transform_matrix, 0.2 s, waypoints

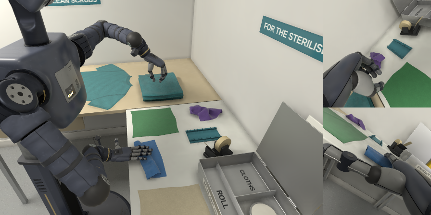R 301 54 805, 40 19 -90, 86 25 44, 96, tips 123 11 37, 27 143 96, 4 157 98, -17 148 93, -40 124 84. L 405 316 1123, 0 0 -100, -100 3 0, 17, tips 15 -31 124, 21 -62 125, 4 -63 125, -13 -63 121, -27 -65 109. Base. Camera 496 -663 1611, -6 83 -56, 100 6 -1
right matrix: -0.304 0.863 0.403 0.301 0.950 0.245 0.191 0.054 0.066 0.441 -0.895 0.805; gripper: 0.096; thumb: 0.123 0.011 0.037; index: 0.027 0.143 0.096; middle: 0.004 0.157 0.098; ring: -0.017 0.148 0.093; little: -0.040 0.124 0.084
left matrix: -0.033 -0.999 0.001 0.405 -0.999 0.033 0.003 0.316 -0.003 -0.001 -1.000 1.123; gripper: 0.017; thumb: 0.015 -0.031 0.124; index: 0.021 -0.062 0.125; middle: 0.004 -0.063 0.125; ring: -0.013 -0.063 0.121; little: -0.027 -0.065 0.109
base: 0.000 0.000 0.000

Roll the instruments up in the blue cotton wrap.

right matrix: -0.306 0.867 0.393 0.320 0.950 0.247 0.193 0.061 0.070 0.432 -0.899 0.803; thumb: 0.123 0.012 0.037; index: 0.026 0.144 0.096; middle: 0.005 0.158 0.096; ring: -0.018 0.145 0.098; little: -0.040 0.123 0.085
left matrix: -0.033 -0.999 0.001 0.405 -0.999 0.033 0.003 0.316 -0.003 -0.001 -1.000 1.122; thumb: 0.015 -0.032 0.124; index: 0.021 -0.063 0.125; middle: 0.004 -0.062 0.125; little: -0.028 -0.064 0.109
